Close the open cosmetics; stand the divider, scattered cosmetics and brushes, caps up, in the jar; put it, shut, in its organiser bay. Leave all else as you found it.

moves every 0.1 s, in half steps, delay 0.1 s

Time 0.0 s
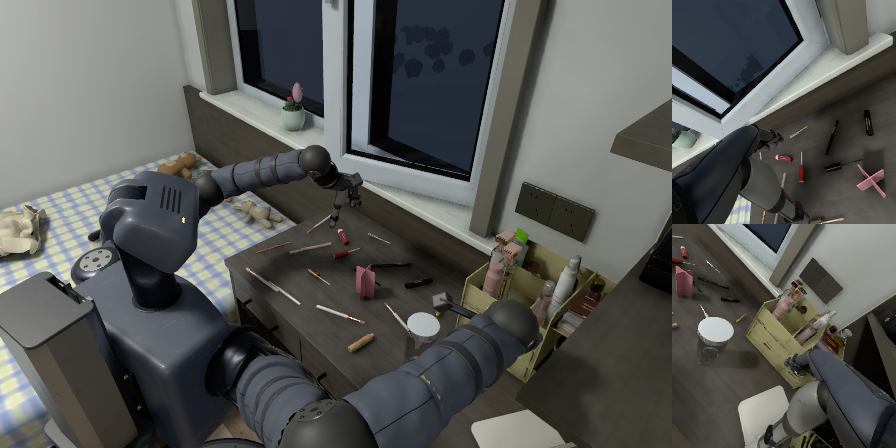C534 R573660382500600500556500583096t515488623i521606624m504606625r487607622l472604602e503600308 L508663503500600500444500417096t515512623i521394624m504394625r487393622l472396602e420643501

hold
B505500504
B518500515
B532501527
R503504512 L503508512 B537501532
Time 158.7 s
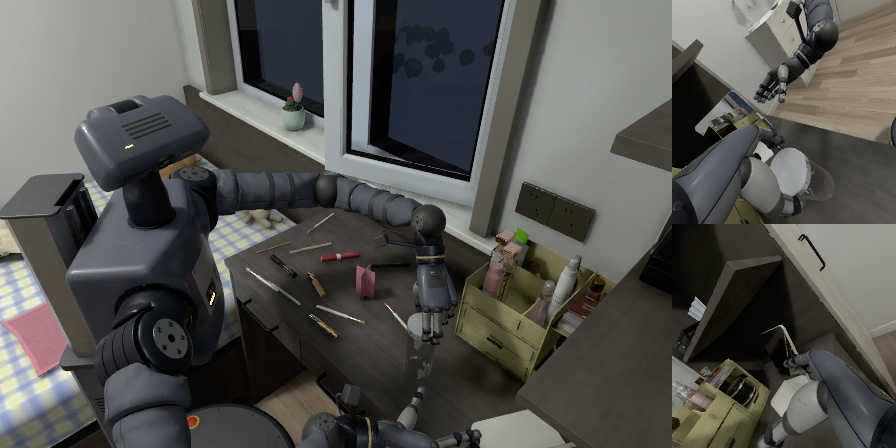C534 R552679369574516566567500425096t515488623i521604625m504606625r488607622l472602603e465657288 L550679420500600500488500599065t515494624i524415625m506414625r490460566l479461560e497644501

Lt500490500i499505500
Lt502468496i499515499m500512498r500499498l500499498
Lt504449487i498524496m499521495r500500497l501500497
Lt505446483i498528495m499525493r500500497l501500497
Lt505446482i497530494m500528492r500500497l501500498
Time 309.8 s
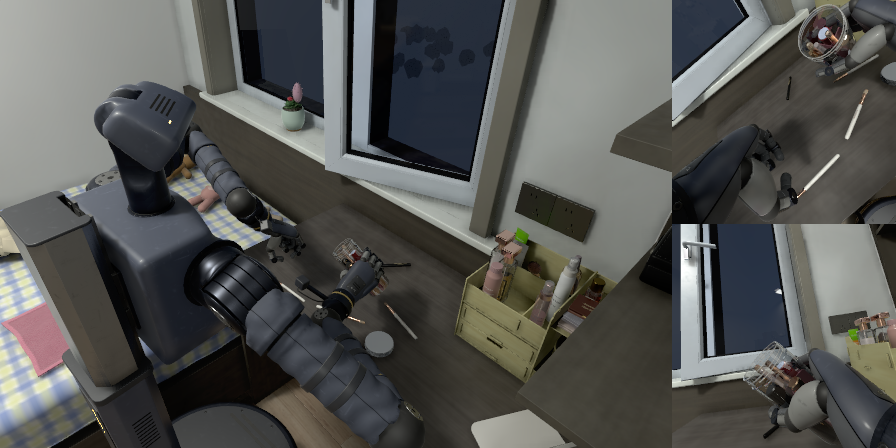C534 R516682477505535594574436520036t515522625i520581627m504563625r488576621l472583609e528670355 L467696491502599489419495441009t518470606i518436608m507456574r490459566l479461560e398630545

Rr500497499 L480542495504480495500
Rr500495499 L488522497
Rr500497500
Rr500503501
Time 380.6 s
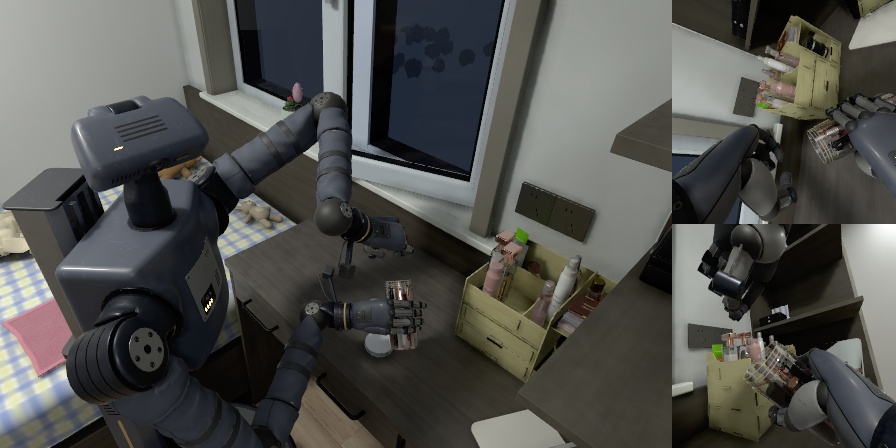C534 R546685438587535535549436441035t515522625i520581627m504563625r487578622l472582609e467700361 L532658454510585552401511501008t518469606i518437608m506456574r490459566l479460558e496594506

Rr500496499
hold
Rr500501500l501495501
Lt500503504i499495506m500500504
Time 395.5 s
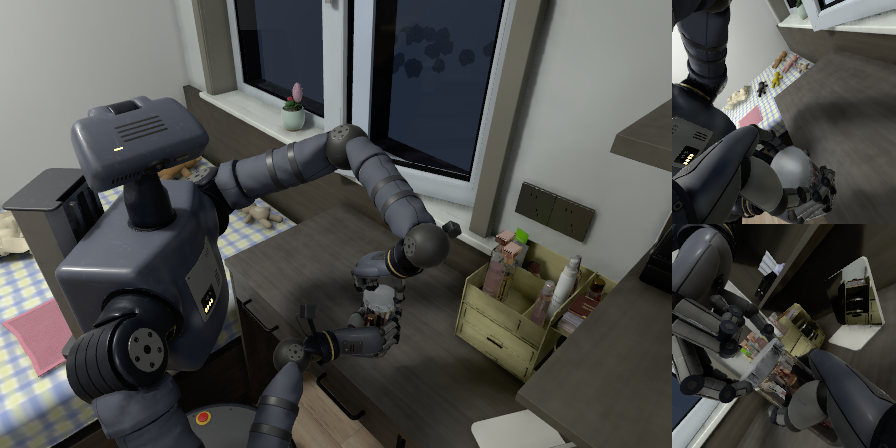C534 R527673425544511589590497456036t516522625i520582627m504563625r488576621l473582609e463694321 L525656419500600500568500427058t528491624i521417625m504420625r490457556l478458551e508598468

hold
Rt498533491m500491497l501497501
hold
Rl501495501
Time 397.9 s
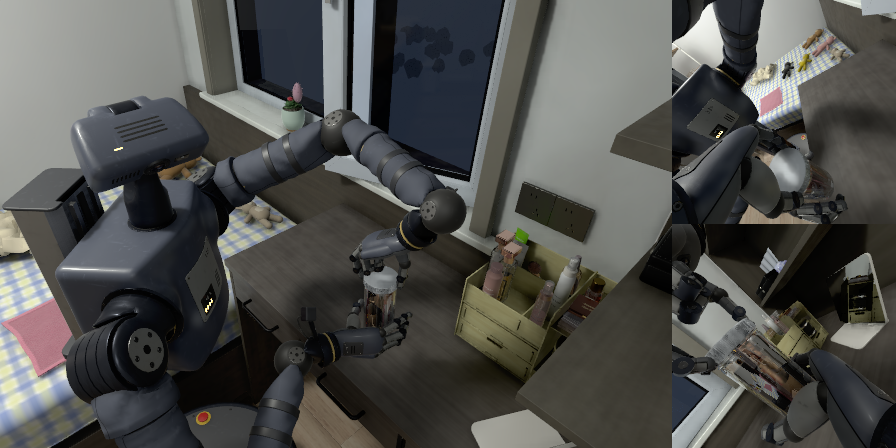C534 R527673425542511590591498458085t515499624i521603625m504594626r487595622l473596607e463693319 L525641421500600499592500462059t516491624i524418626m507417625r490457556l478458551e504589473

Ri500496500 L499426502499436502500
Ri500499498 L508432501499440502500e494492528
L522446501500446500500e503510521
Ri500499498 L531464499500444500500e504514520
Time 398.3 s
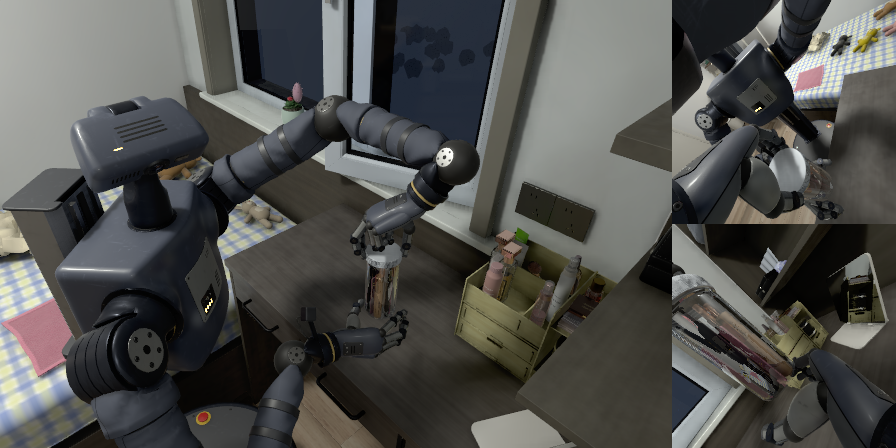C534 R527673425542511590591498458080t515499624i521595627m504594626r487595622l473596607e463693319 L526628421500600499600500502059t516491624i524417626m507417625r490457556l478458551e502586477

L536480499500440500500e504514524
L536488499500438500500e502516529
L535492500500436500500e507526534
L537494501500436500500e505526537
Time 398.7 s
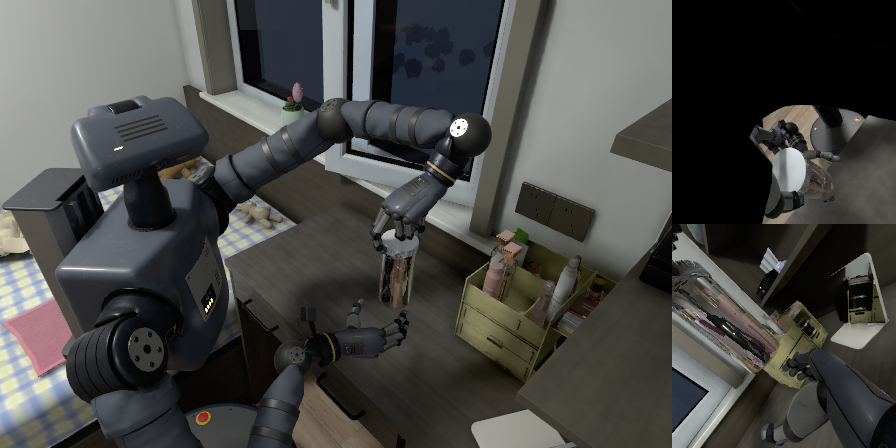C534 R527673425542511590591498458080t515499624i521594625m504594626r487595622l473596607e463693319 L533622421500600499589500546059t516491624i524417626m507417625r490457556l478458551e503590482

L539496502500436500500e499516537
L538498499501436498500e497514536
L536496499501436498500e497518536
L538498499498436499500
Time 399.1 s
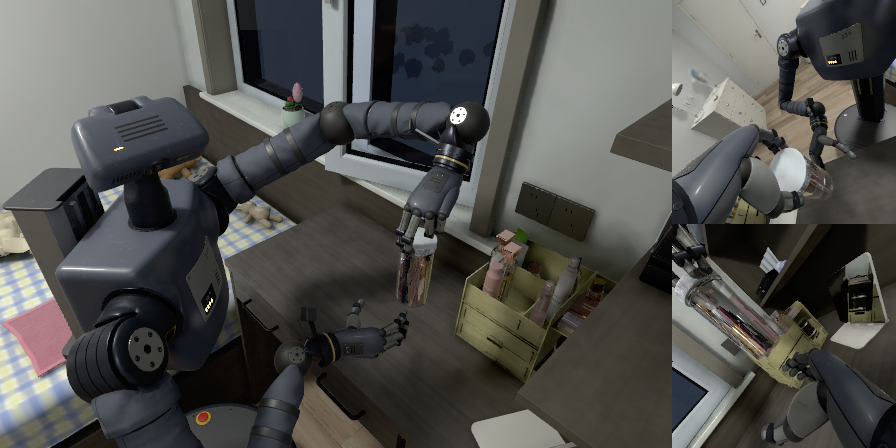C534 R527673425542511590591498458080t515499624i521594625m504594626r487595622l473596607e463693319 L542622421500600500556500583059t516491624i524417626m507417625r490457556l478458551e504594490

L539500502498436499500
L537498501500436500500
L538500499500436500500e481482522
L538502499500436500500e481476518
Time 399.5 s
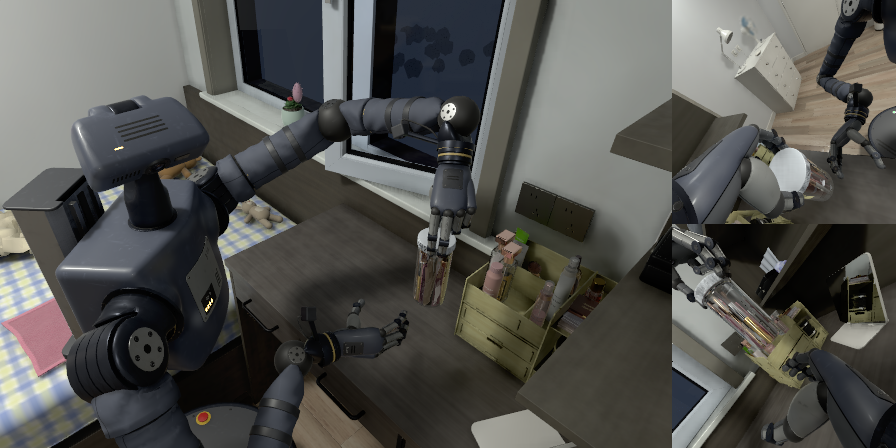C534 R527673425542511590591498458080t515499624i521594625m504594626r487595622l473596607e463693319 L552622421500600500504500600059t516491624i524417626m507417625r490457556l478458551e501594498

L539500500500436500500e479474512
L539502502500436500500e482472505
L539504502501436498500e481468498
L539502500501436498500e481464489
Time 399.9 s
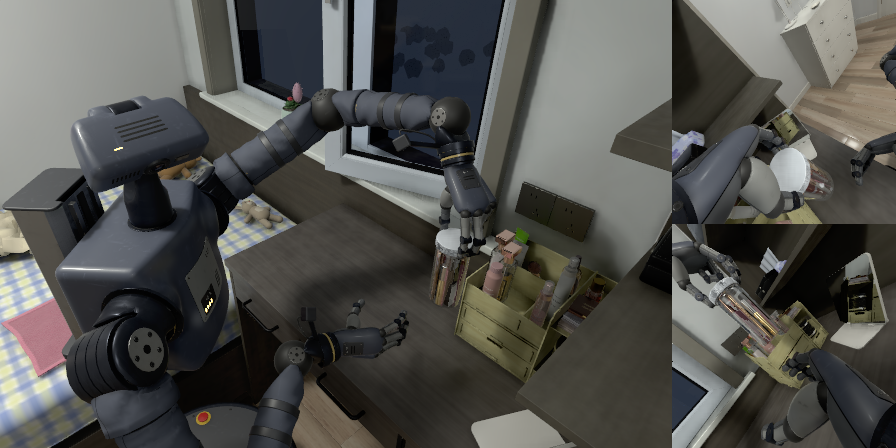C534 R527673425542511590591498458080t515499624i521594625m504594626r487595622l473596607e463693319 L559623421499600500462500593059t516491624i524417626m507417625r490457556l478458551e498589499

L539502500500436500500e486464478
L539504500500436500500e485462469
L540506503500436500500e488462459
L540506503500436500500e490466449
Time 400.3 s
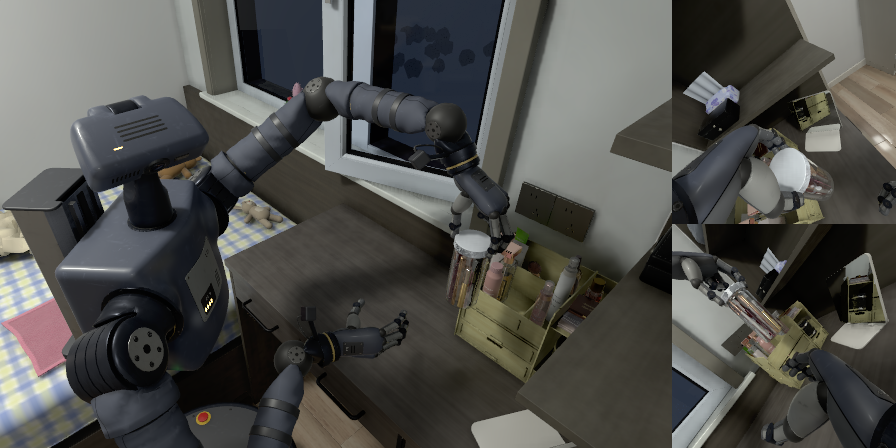C534 R527673425542511590591498458080t515499624i521594625m504594626r487595622l473596607e463693319 L568624422500600500423500564059t516491624i524417626m507417625r490457556l478458551e495582494

L540506503501436498500e497476444
L542508504501436498500e509492442
R500500500 L544508505500436500500e521510444
L544512505500436500500e529526445
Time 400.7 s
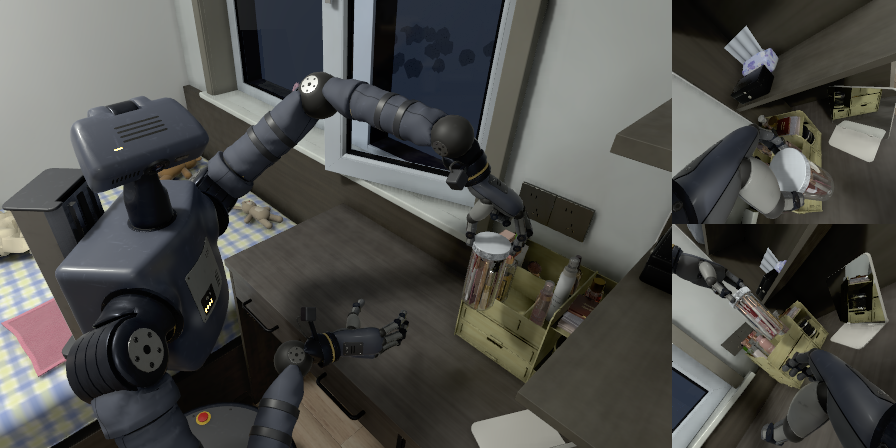C534 R527673425542511590591498458080t515499624i521594625m504594626r487595622l473596607e463693319 L578626422500600500402500520059t516491624i524417626m507417625r490457556l478458551e494577483

L543512506500438500500t504445481e535540443
L539512507500446500500e532544449
L533514509500460500500e526540457
L526514510501476498500e519530469
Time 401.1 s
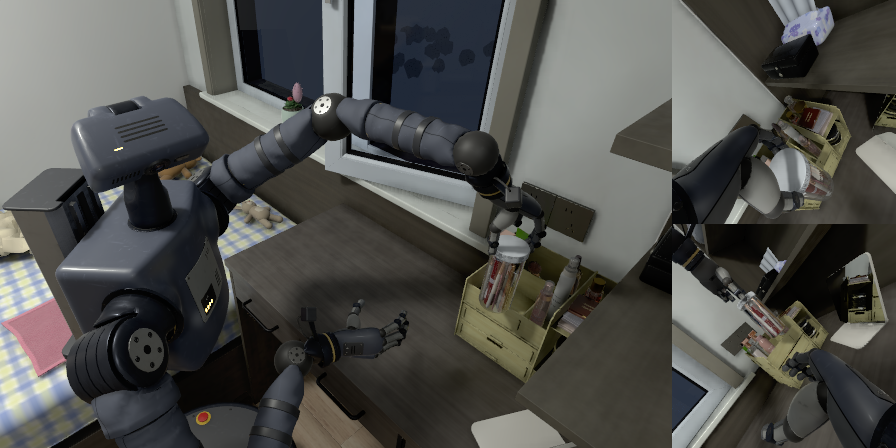C534 R527673425542511590591498458080t515499624i521594625m504594626r487595622l473596607e463693319 L587628424499600499403499475059t516491624i524418626m507417625r490457556l478458551e501585471

L521512512501488498500
L514506508
hold
L498500499500500500500
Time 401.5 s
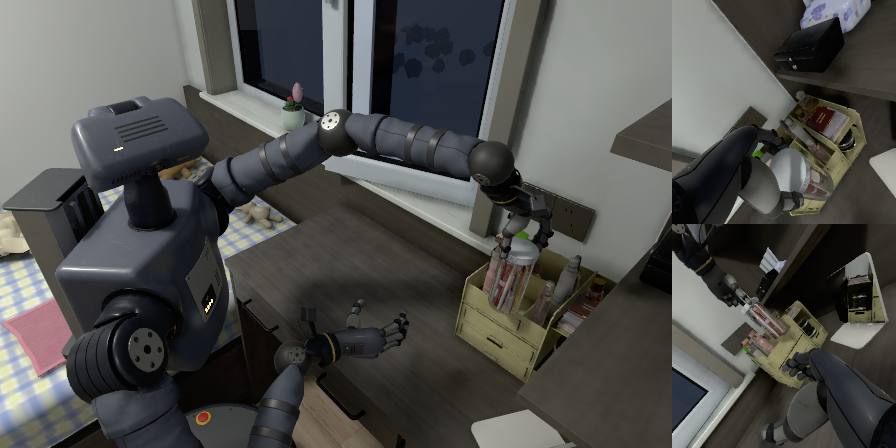C534 R527674425542511590591498458080t515499624i521594625m504594626r487595622l473596607e463693319 L592631426500600500407500463059t516491624i524418626m507417625r490457556l478458551e504590466

hold
hold
hold
hold
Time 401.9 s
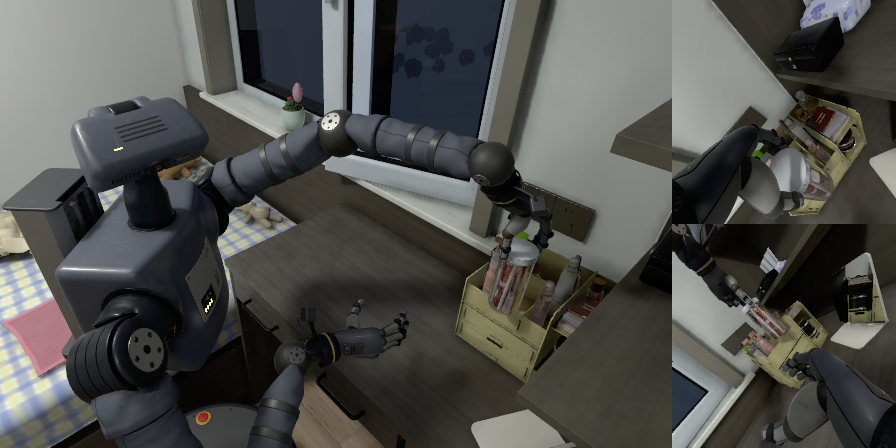C534 R527673425542511590591498458080t515499624i521594625m504594626r487595622l473596607e463693319 L592632426500600500407500463059t516491624i524418626m507417625r490457556l478458551e504590466

hold
hold
L507498508
L518498515502500501500
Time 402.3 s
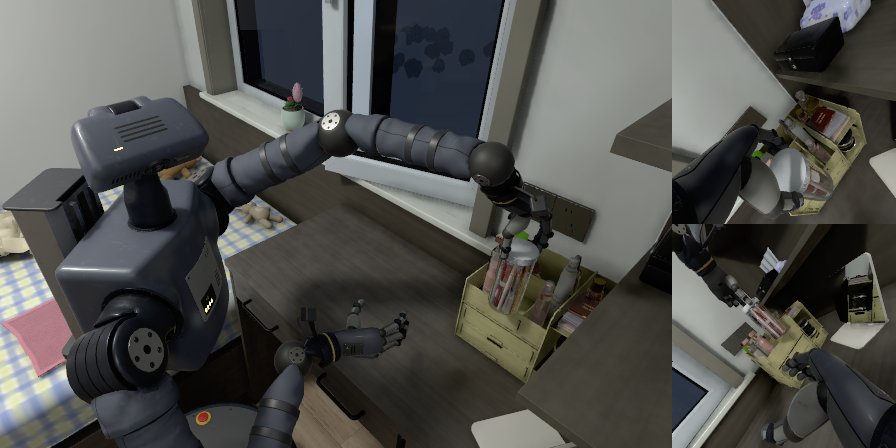C534 R527673425542511590591498458080t515499624i521594625m504594626r487595622l473596607e463693319 L592632426500600500407500463059t516491624i524418626m507417625r490457556l478458551e504590466

L523500517
L524500515
L522498514
L519498515503500499500
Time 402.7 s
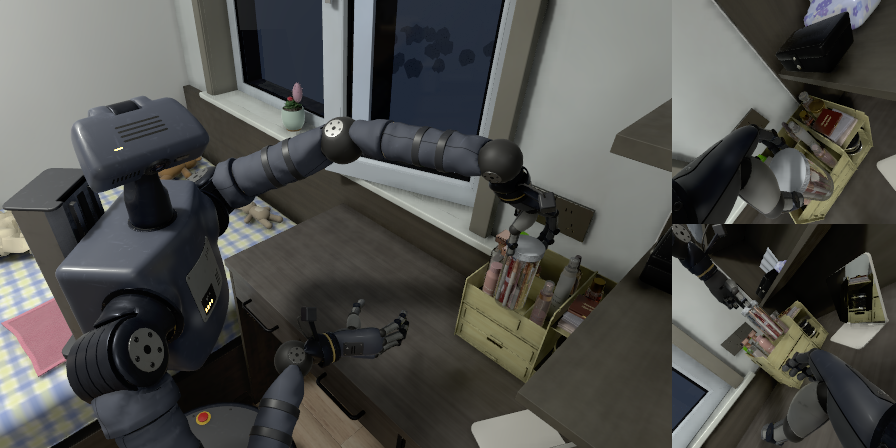C534 R527674425542511590591498458080t515499624i521594625m504594626r487595622l473596607e463693319 L597632429499600500407500463059t516491624i524418626m507417625r490457556l478458551e506593464

L521498516
L519504515503500499500
L515510511
L508516506
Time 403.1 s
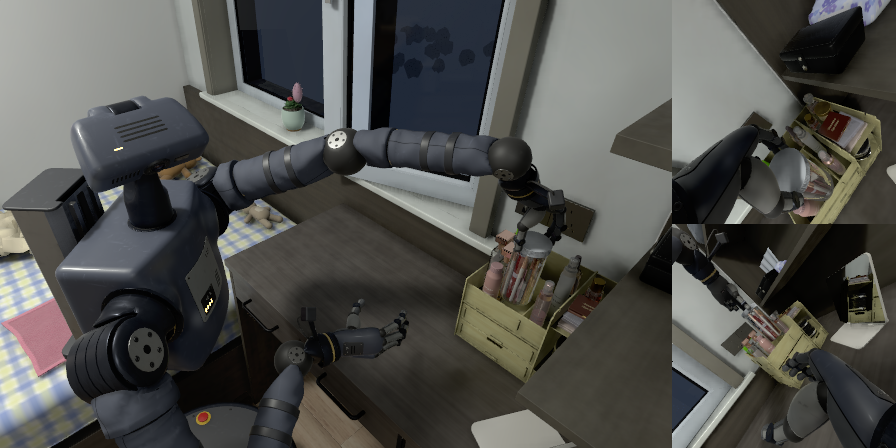C534 R527673425542511590591498458080t515499624i521594625m504594626r487595622l473596607e463693319 L601632433500600502407500463059t516491624i524418626m507417625r490457556l478458551e507597460

L503516503
L499514502
L499512502
L498512499
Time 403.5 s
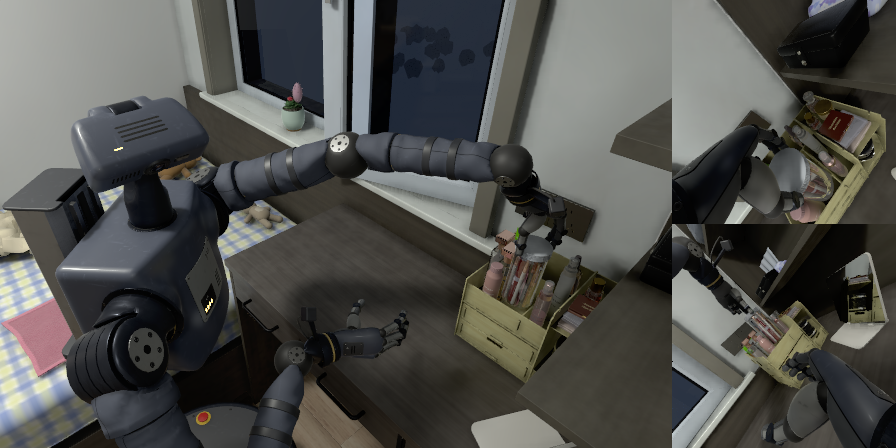C534 R527673425542511590591498458080t515499624i521594625m504594626r487595622l473596607e463693319 L603636434500600502407501463059t516491624i524418626m507417625r490457556l478458551e508599461

hold
hold
L500498500
hold
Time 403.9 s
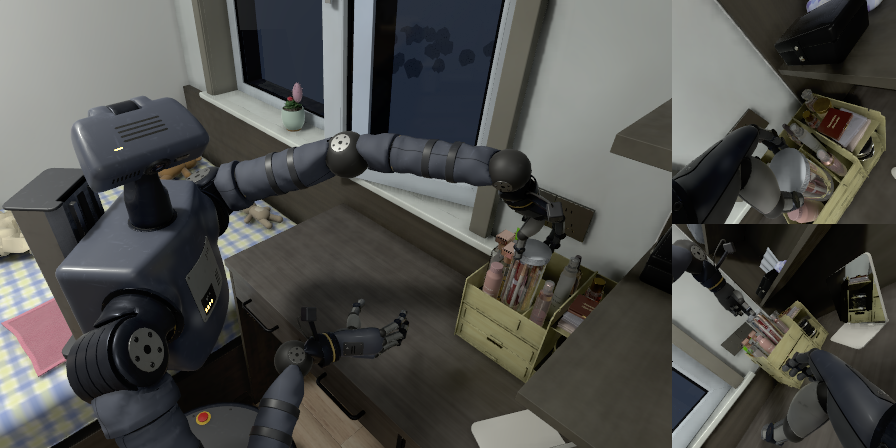C534 R527673425542511590591498458080t515499624i521594625m504594626r487595622l473596607e463693319 L603638434500600502407501463059t516491624i524418626m507417625r490457556l478458551e508599462

hold
hold
hold
hold
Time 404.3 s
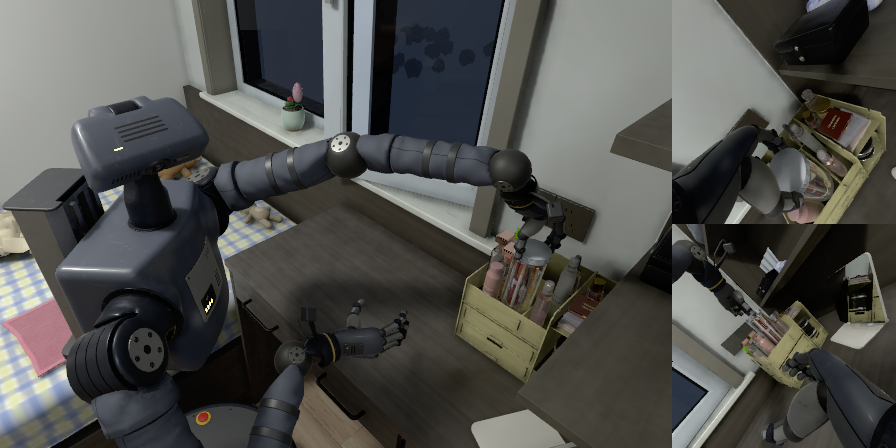C534 R527673425542511590591498458080t515499624i521594625m504594626r487595622l473596607e463693319 L603638434500600502407501463059t516491624i524418626m507417625r490457556l478458551e508600461

hold
L497498501
hold
L497496501
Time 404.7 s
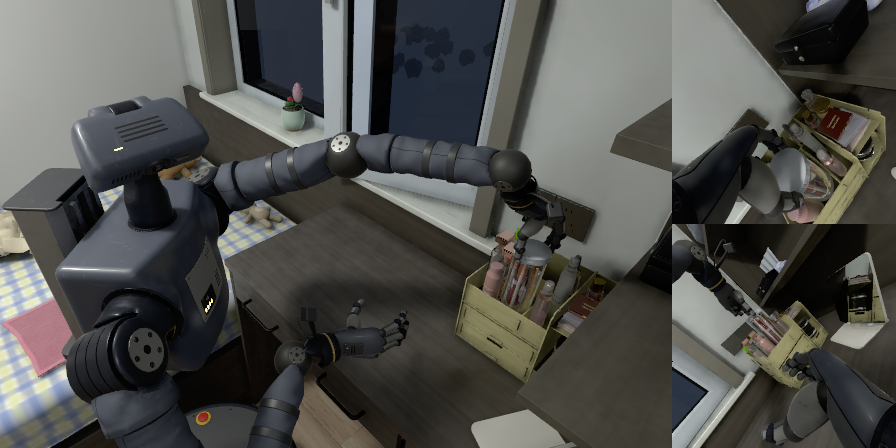C534 R527673425542511590591498458080t515499624i521594625m504594626r487595622l473596607e463693319 L603638434500600502407501463059t516491624i524418626m507417625r490457556l478458551e508599462

hold
hold
L500498500
hold
Lt503445481i498527494
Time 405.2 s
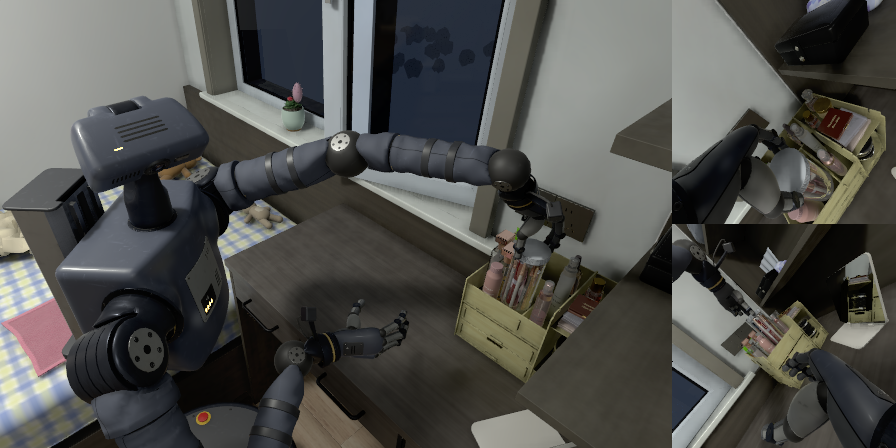C534 R527673425542511590591498458080t515499624i521594625m504594626r487595622l473596607e463693319 L603638434500600502407501463059t516491624i524418626m507417625r490457556l478458551e508599462

L498508499
L498520499
L499530502
L499532502
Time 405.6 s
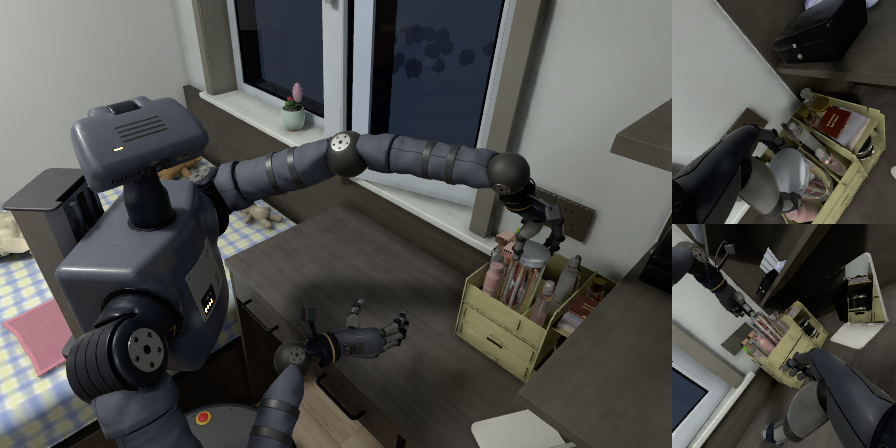C534 R527673425542511590591498458080t515499624i521594625m504594626r487595622l473596607e463693319 L602640433500600502407501463059t513491624i525418626m507416625r490457556l478458551e509600463

L500528500499500502500t508445481
L498520499
L498514499
L498510499
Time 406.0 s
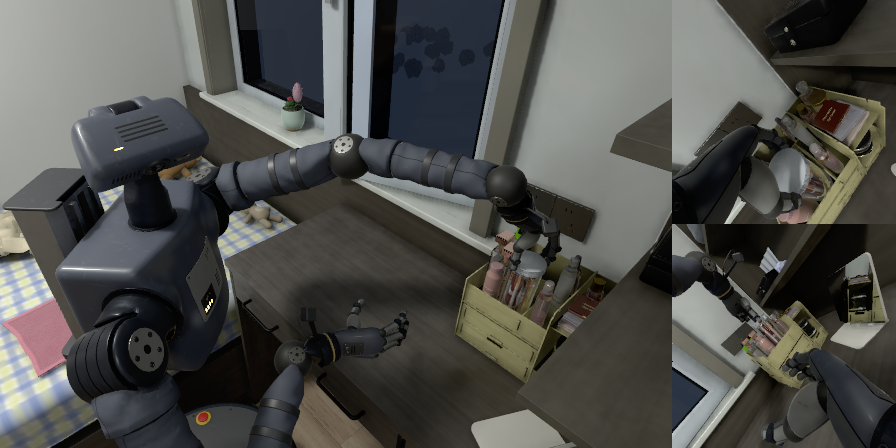C534 R527674425542511590591498458080t515499624i521594625m504594626r487595622l473596607e463693319 L603646434499600502407500463059t514491624i526418625m507416625r490457556l478458551e509602465

L498508499
L500508500
L500506500
L498502499
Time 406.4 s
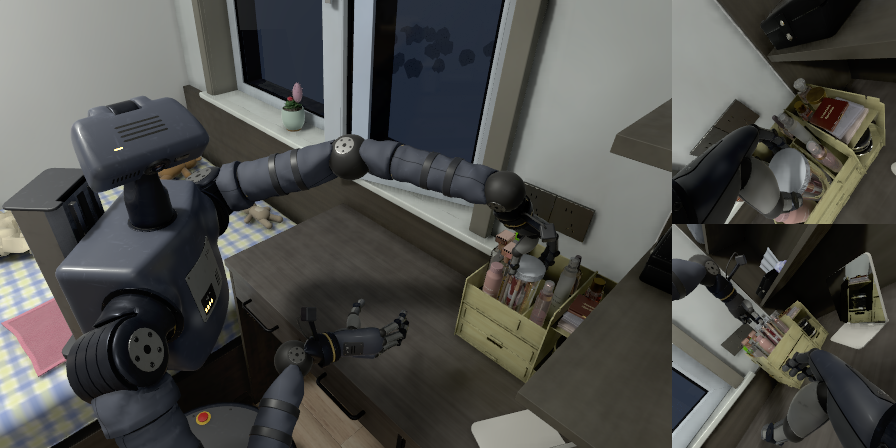C534 R527673425542511590591498458080t515499624i521594625m504594626r487595622l473596607e463693319 L603649434499600502407500463059t514491624i526418625m507416625r490457556l478458551e510603465

Lt508445481i496527494
hold
hold
hold
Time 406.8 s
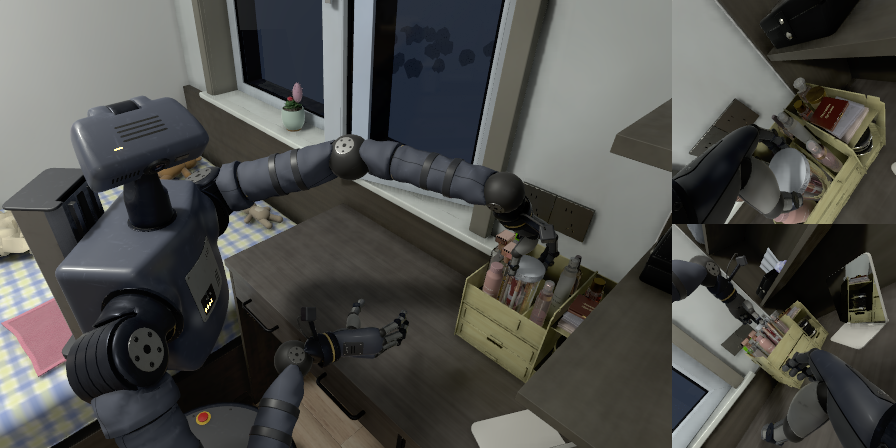C534 R527673425542511590591498458080t515499624i521594625m504594626r487595622l473596607e463693319 L602649434499600502407500463059t515491624i525418625m507416625r490457556l478458551e510603465

hold
Lt505459491i497520497m499520495
Lt501488499i499506499m500506499
Lt500501500i500499500m500499500
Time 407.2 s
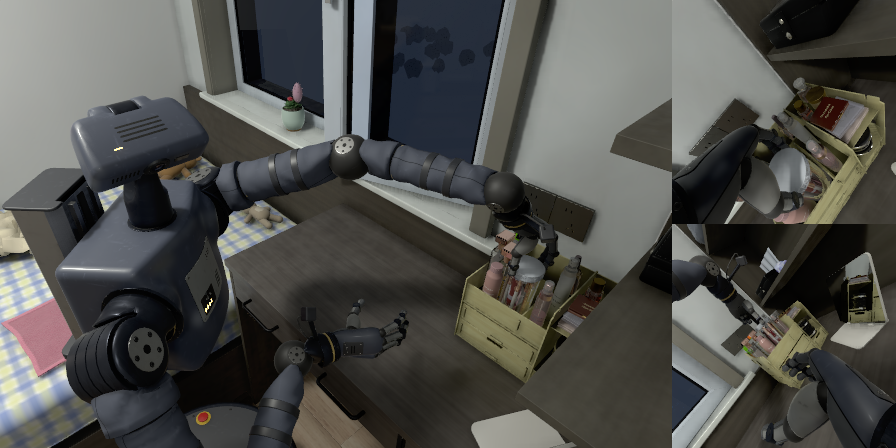C534 R527673425542511590591498458080t515499624i521594625m504594626r487595622l473596607e463693319 L602649434499600502407500463060t515492624i525417625m507416625r490457556l478458551e510603465

Lt500502500i500498500m500498500
Lt501503500i500497500m500497500
Lt501503499i500496500m500496500
Lt500510499i499489500m500488500r500500503l500500503
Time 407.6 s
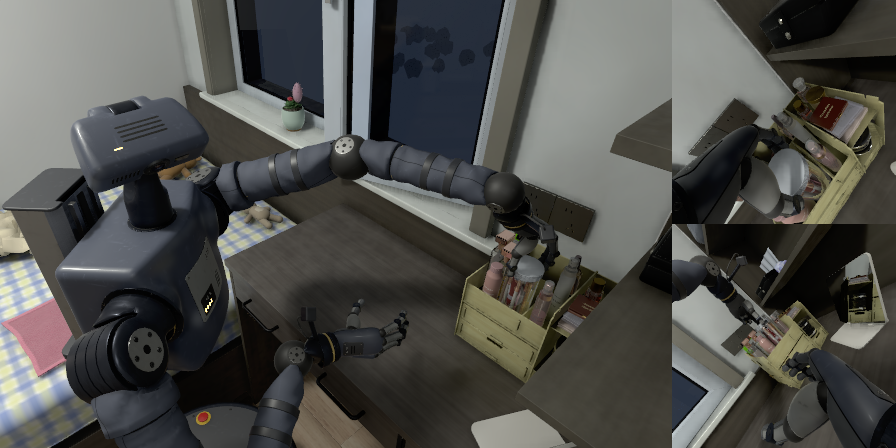C534 R527673425542511590591498458080t515499624i521594625m504594626r487595622l473596607e463693319 L602649434499600502407500463067t515495624i525414625m507413625r490457556l478458551e510603465

Lt500508500m500488500r500502506l501502505
Lt500504501i499496500m500494500r500501504l501503506
Lt500499501m499502500r500502505
L500498500m499505500r500502504l500500502
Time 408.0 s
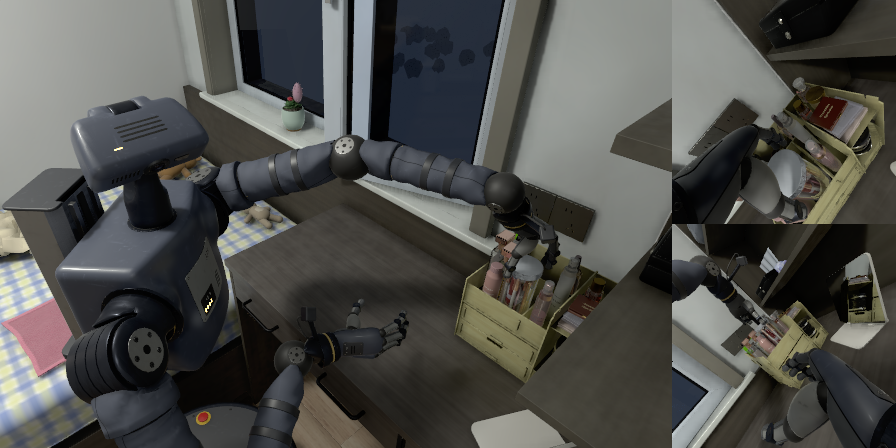C534 R527673425542511590591498458080t515499624i521594625m504594626r487595622l473596607e463693319 L602649433499600502407500463085t515503624i524405625m507402625r490458561l479460557e510603465

L500488500t500498500l500500502
L500474500r500500502
L497460501
L491448496
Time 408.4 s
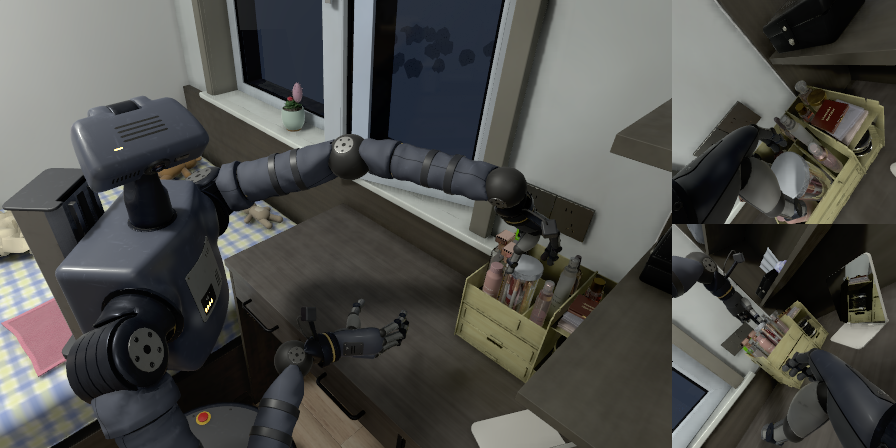C534 R527673425542511590591498458080t515499624i521594625m504594626r487595622l473596607e463693319 L602644434499600502407500463080t515501625i524406626m506406625r490460566l479461559e509601464

L475434482
L459426468
L457440463
L467462467
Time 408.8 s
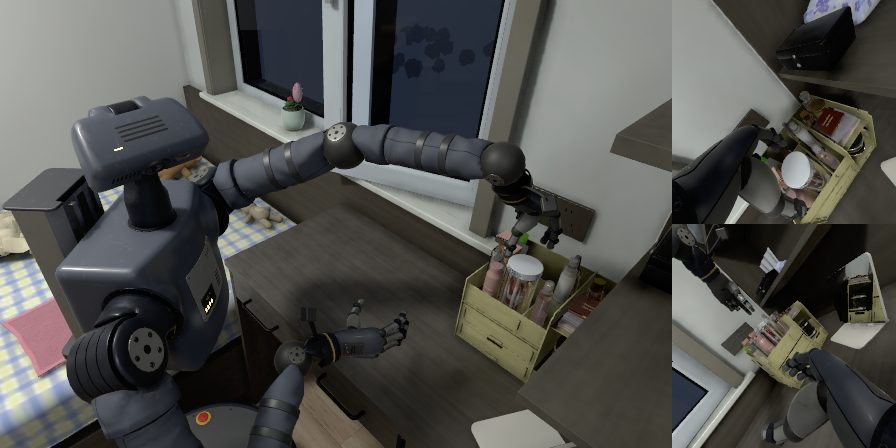C534 R527673425542511590591498458080t515499624i521594625m504594626r487595622l473596607e463693319 L596631429499600502407500463080t515500624i524406626m506406625r490460566l479461559e507595464

L484486482
hold
hold
hold
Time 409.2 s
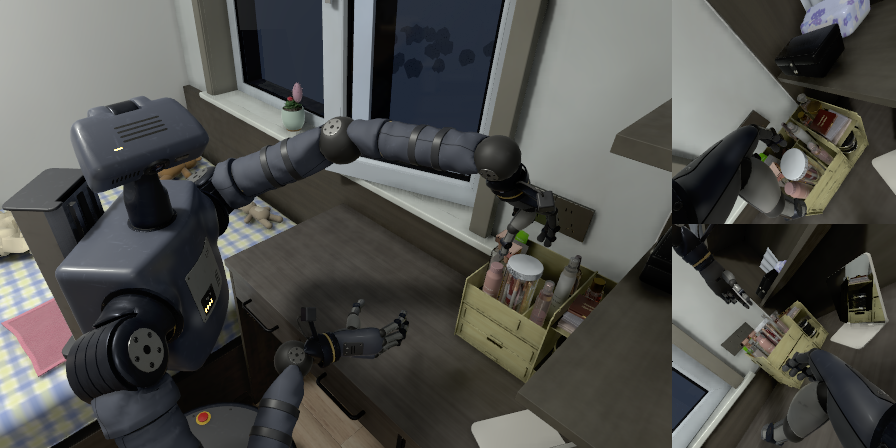C534 R527674425542511590591498458080t515499624i521594625m504594626r487595622l473596607e463693319 L593628425499600502407500463080t515501624i524406626m506406625r490460566l479461559e505592463

hold
hold
L500500500
hold
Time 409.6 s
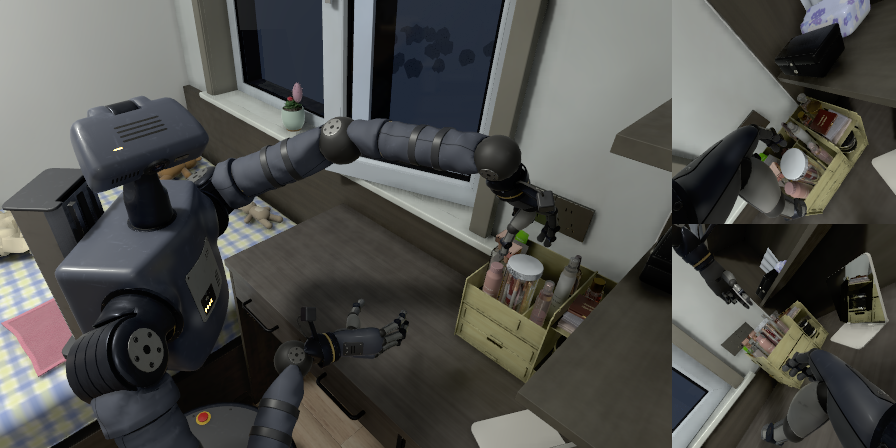C534 R527673425542511590591498458080t515499624i521594625m504594626r487595622l473596607e463693319 L593628425499600502407500463080t515501624i524406626m506406625r490460566l479461559e505592463

hold
hold
hold
hold
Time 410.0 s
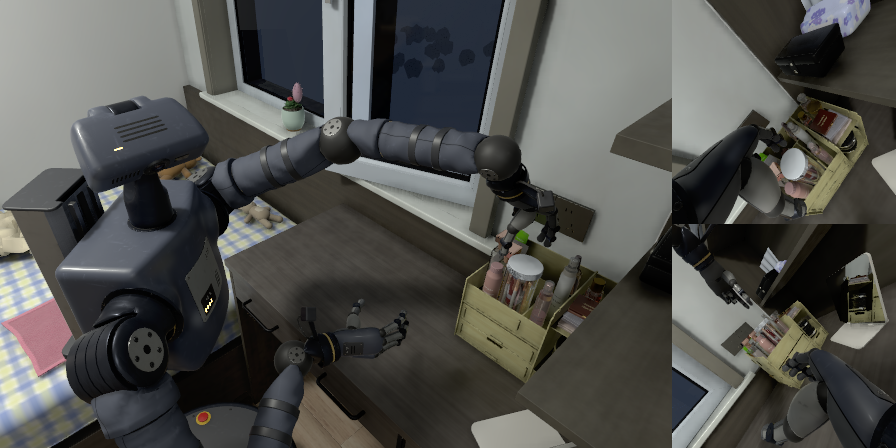C534 R527673425542511590591498458080t515499624i521594625m504594626r487595622l473596607e463693319 L593628425499600502407500463080t515501624i524406626m506406625r490460566l479461559e505592463

done
